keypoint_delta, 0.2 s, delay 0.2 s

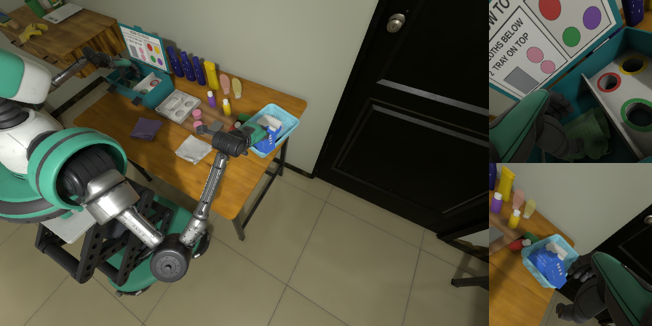R -23 625 450, 7 99 13, 47 -15 87, 55, tips 15 11 124, 21 82 125, 4 82 125, -12 82 122, -27 85 109. L -650 754 1002, -1 100 2, -54 1 -84, 48, tips 15 -16 125, 21 -79 126, 4 -79 126, -12 -79 122, -28 -80 109. Base. Camera 1528, -6 86 51, 100 7 0

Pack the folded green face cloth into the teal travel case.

R500500500498501496502500504t500499500i500500500r500500500l500500500 L480487510503501503498501496t500499499i500502499m500502500r500501500l500500500
